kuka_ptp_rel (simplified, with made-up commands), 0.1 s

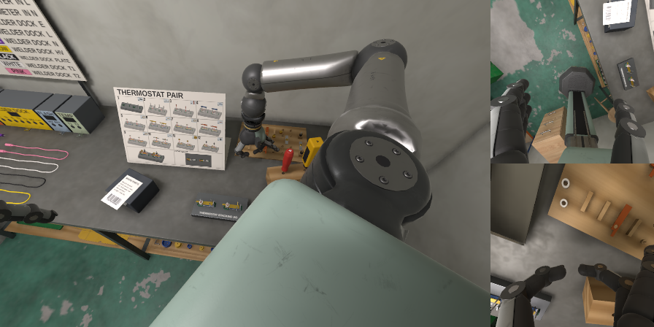R joints 96 84 -111 112 -75 -6 -123, 392 -474 77, 1 0 -100, -50 -87 0, 16, tips 0 -18 129, 23 103 129, 0 16 131, -23 103 129. L joints 147 28 -111 120 -71 47 -89, 398 102 402, 0 0 -100, 0 -100 0, 126, tips 0 76 145, 23 -74 147, 0 -74 147, -23 -74 147. Torso joints 770. Base. Head -52 52. Camera 100 -61 670, 38 -48 -79, -79 -62 0

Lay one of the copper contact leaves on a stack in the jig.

R: PTP_REL {A1 -0.79, A2 0.00, A3 0.94, A4 -1.97, A5 -0.15, A6 0.36, A7 8.50}
R: GRIP(16.3)
